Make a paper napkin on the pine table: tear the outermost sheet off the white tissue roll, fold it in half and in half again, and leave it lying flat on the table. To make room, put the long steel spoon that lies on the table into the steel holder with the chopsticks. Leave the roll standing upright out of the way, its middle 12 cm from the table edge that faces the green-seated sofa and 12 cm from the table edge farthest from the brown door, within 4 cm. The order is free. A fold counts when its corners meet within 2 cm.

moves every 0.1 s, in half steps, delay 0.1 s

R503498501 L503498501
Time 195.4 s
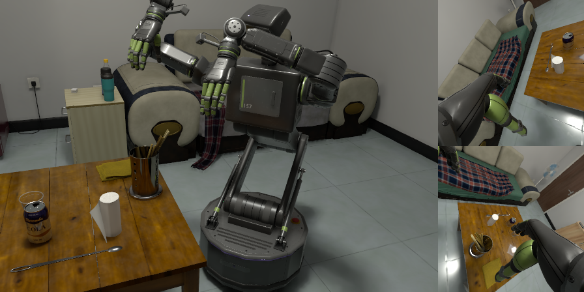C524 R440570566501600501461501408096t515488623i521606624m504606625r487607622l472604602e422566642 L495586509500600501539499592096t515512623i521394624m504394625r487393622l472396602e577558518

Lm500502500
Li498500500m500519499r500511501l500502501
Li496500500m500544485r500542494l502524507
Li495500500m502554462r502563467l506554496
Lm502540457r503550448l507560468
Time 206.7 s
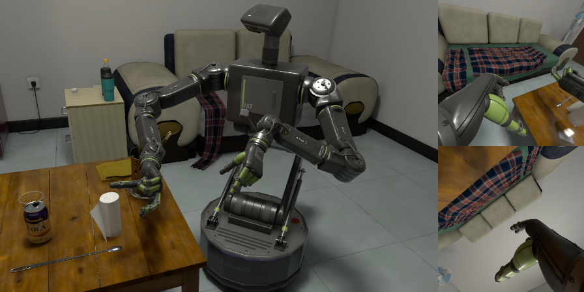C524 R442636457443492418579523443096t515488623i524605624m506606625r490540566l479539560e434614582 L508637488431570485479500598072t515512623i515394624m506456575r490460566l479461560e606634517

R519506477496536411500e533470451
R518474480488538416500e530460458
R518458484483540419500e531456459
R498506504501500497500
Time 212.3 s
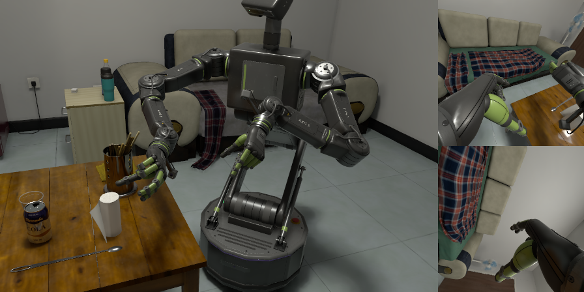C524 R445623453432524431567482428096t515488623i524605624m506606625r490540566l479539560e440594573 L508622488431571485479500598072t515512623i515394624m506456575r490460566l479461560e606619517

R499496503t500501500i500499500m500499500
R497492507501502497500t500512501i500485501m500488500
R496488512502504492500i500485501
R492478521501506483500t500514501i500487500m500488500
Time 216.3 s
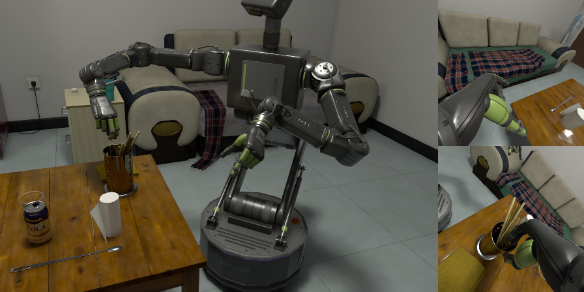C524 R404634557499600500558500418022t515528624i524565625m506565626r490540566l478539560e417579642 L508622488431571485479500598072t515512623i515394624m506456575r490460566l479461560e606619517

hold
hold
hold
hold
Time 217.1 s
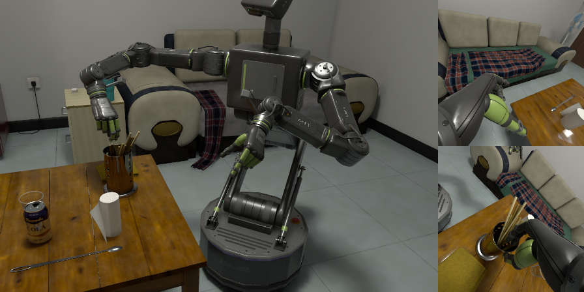C524 R404634557500600500558500418022t515528624i524565625m506565626r490540566l478539560e417579642 L508622488431571485479500598072t515512623i515394624m506456575r490460566l479461560e606619517

R503496501
hold
R503498501
R503506501
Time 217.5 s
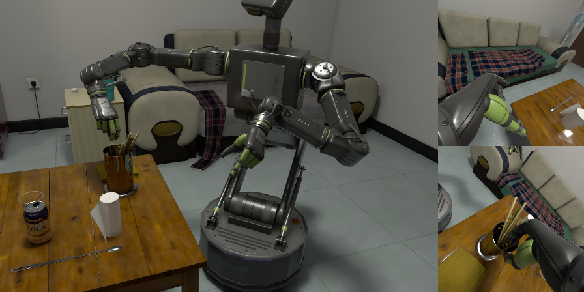C524 R404634557500600500558500418022t515528624i524565625m506565626r490540566l478539560e417579642 L508622488431571485479500598072t515512623i515394624m506456575r490460566l479461560e606619517

R503516501
R503526501e499498494
R502532499
R502534499
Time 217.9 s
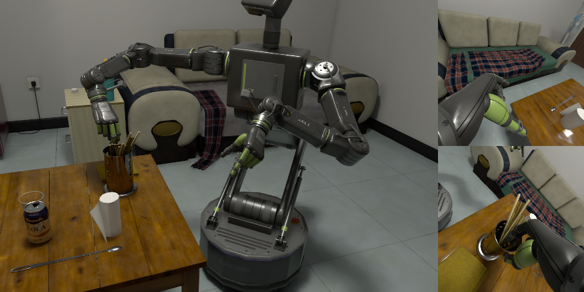C524 R404639557500600500558500418022t515528624i524565625m506565626r490540566l478539560e417579642 L508622488431571485479500598072t515512623i515394624m506456575r490460566l479461560e606619518

R503536501500500500500
R503528501
R502518499
R503508501
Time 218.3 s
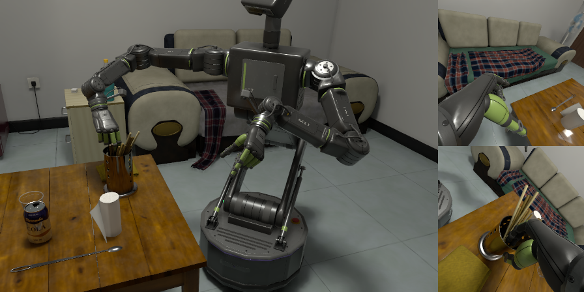C524 R404646556500600500558500418022t515528624i524565625m506565626r490540566l478539560e417580640 L508622488431571485479500598072t515512623i515394624m506456575r490460566l479461560e606619518

hold
hold
hold
Rt500505500i500496500m500495500
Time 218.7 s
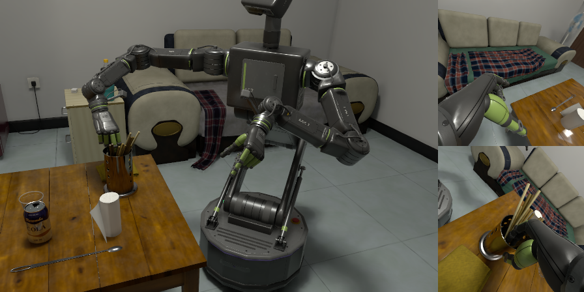C524 R404647556500600500558500418022t515528624i524565625m506565626r490540566l478539560e417581640 L508622488431571485479500598072t515512623i515394624m506456575r490460566l479461560e606619518

hold
Ri500496500m500494499
Rt500504500i500496500m500494499
Rt500504500i500496500m500495500
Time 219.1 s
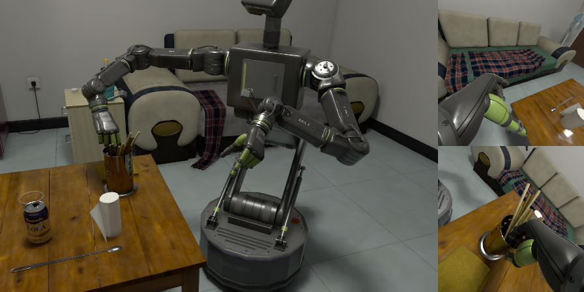C524 R404647556500600500558500418012t515533624i524561625m506559625r490540566l478539560e417581640 L508622488431571485479500598072t515512623i515394624m506456575r490460566l479461560e606619518

Rt500504500i500496500m500496500
Rt500504500i500496500m500496500
Rt500504500i500495500m500495500
Rt499500500i500495500m500501500
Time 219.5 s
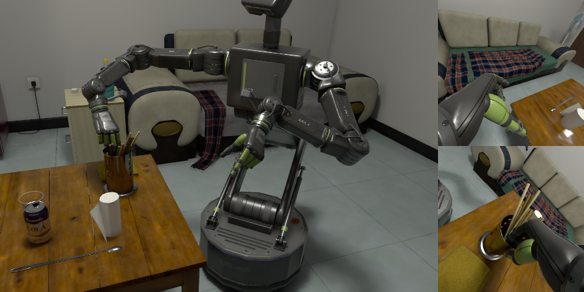C524 R404647556500600500558500418003t515537624i524556625m506555626r490540566l478539560e417581640 L508622488431571485479500598072t515512623i515394624m506456575r490460566l479461560e606619518

Rt500499500i500495500m500501500
Rt500506498i499499499m500496498l501500499
Rt501512496i498497498m500493497r500500497l501500497
Rt501510497i499499498m500495498
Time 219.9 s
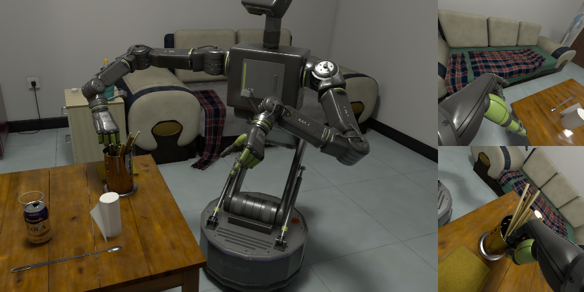C524 R404647556500600500558500418001t515537624i524553625m506554625r490540566l479539559e417581640 L508622488431571485479500598072t515512623i515394624m506456575r490460566l479461560e606619518

Rt501510497i499497499r500500497l501500497
Rm499495498r500500497l501500497
Ri499496499
Rr500500497l500500498
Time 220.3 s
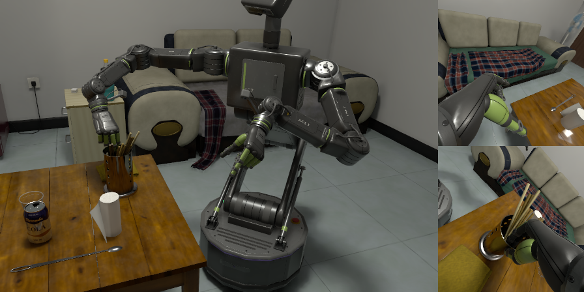C524 R404647556500600500558500418000t515538624i523554625m506554625r490540562l479539555e417581640 L508622488431571485479500598072t515512623i515394624m506456575r490460566l479461560e606619518

Rr500501497l500500498
hold
Rr500501498l500501498
hold
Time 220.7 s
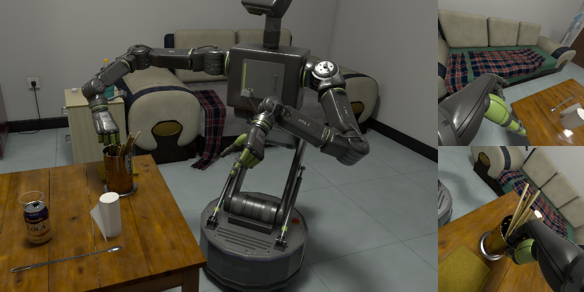C524 R404647556500600500558500418000t515538624i523553625m506554625r490540559l479539553e417581640 L508622488431571485479500598072t515512623i515394624m506456575r490460566l479461560e606619518

hold
Rr500501499l500501499
hold
hold
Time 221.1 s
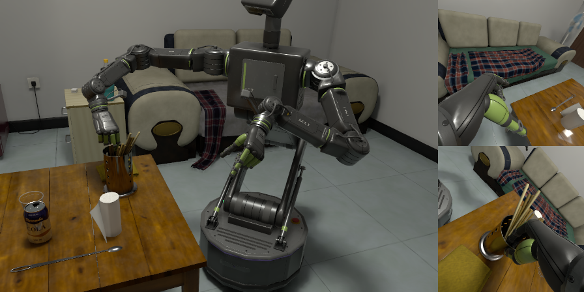C524 R404647556500600500558500418000t515538624i523553625m506554625r490541557l478541552e417581640 L508622488431571485479500598072t515512623i515394624m506456575r490460566l479461560e606619518

R504498500r499501499l500501499
R512498500500498500500
R522498501
R528498499500498500500
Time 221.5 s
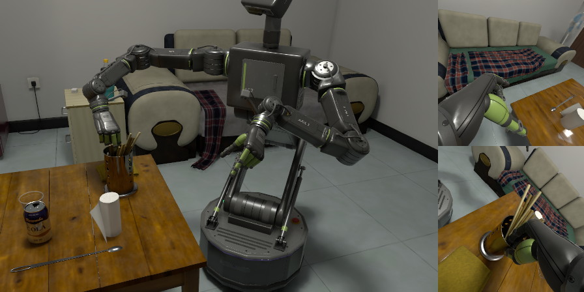C524 R406647556500600500558500419000t515538624i523553625m506553625r490542556l478542551e417581640 L508622488431571485479500598072t515512623i515394624m506456575r490460566l479461560e606619518

R535498500500496500500
R539498499500496500500
R540498501500496500500
R540498501499494498500t500511496r500501500
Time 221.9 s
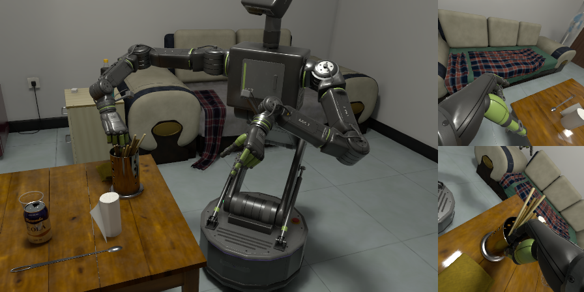C524 R413647556500600500560500420000t516538624i523554625m506552625r490542556l478542551e417581642 L508622488431571485479500598072t515512623i515394624m506456575r490460566l479461560e606619518

R542498500t500513496i499494498m500496498
R542498500500496500500t500514495i499493497
R538498500500496500500m500495498
R531498500500496500500
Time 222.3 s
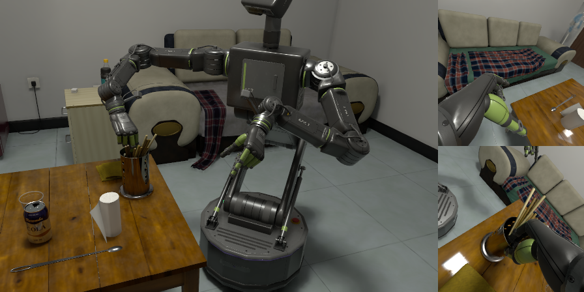C524 R422647556500600500563500422000t516539624i523554625m506552625r490543556l478542551e417581643 L508622488431571485479500598072t515512623i515394624m506456575r490460566l479461560e606619518

R522498501
R514498500500498500500t499511496i499495498m499496498
Rt499510496m499497498
Rt499512496
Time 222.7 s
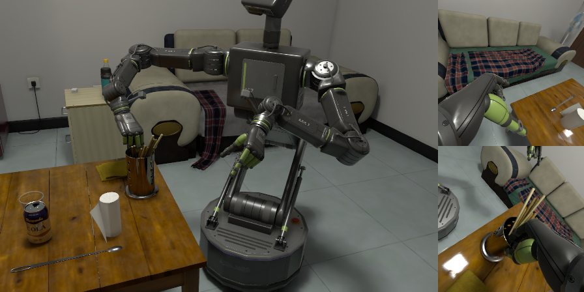C524 R426647555500600500564500423000t516538624i523554625m506552625r490543556l478542551e417581643 L508622488431571485479500598072t515512623i515394624m506456575r490460566l479461560e606619518

R503498501t499510497m500498499
Ri499496498
Rt499508498i499496499
Rt500503499i500499499m500499499
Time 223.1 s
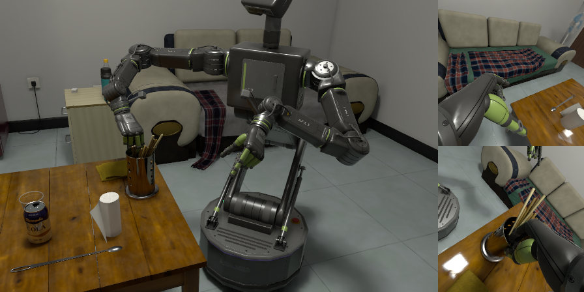C524 R426647555500600500564500424000t516538624i523555625m506552625r490543556l478542551e417581643 L508622488431571485479500598072t515512623i515394624m506456575r490460566l479461560e606619518

Rt500499500i500501500m500501500
Rt500497500i500503500m500503500
Rt500495500i500505500m500505500
Rt500483499i500516500m500517500r500499502l501498504
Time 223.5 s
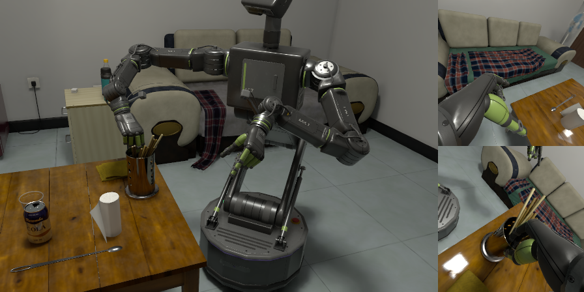C524 R426647555500600500565500424005t516536625i523557625m506554625r490543556l478542551e417581643 L508622488431571485479500598072t515512623i515394624m506456575r490460566l479461560e606619518

Rt500473499i500522500m500526500r500498506l500499503
Rt499472500i500526501m500529501r500499504l501498506
Ri500519500m500521500l500499503
Rr500500502l500500503
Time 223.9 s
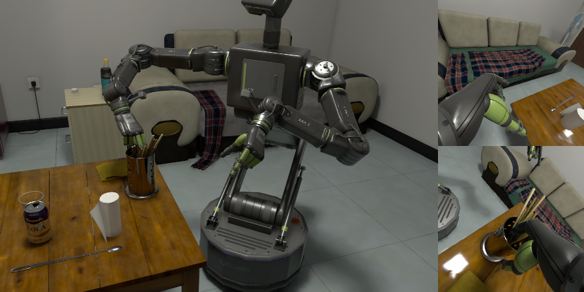C524 R426647555500600500565500424061t515508624i523584626m506584626r490541561l478540556e417581643 L508622488431571485479500598072t515512623i515394624m506456575r490460566l479461560e606619518

Rt500498500l500500502
Rr500500502
Ri500501500r500500502l501500501
Rr500500502l501500501
